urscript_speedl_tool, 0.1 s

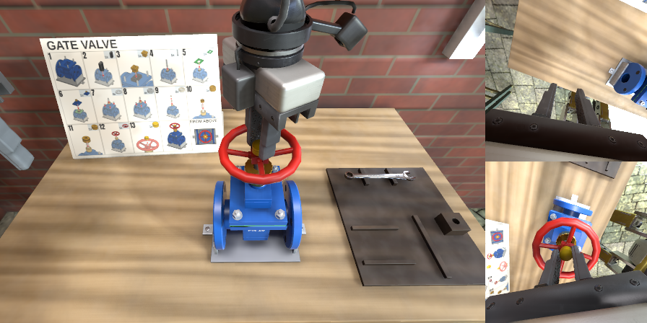R 24 219 227, -1 100 1, 50 1 -86, 21. L -284 203 182, 0 100 0, 99 0 17, 33. Base. Head 0 49. Camera 477, 0 75 66, 100 0 0

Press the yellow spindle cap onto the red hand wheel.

speedl(in_tool([0.000, 0.000, 0.000, 0.00, 0.00, 0.00]), a=5) # right
rq_move(230) # right
speedl(in_tool([0.000, 0.000, 0.000, 0.00, 0.00, 0.00]), a=5) # left
rq_move(179) # left
set_base([0.000, 0.000, 0.00])
set_head([0.00, 0.00])
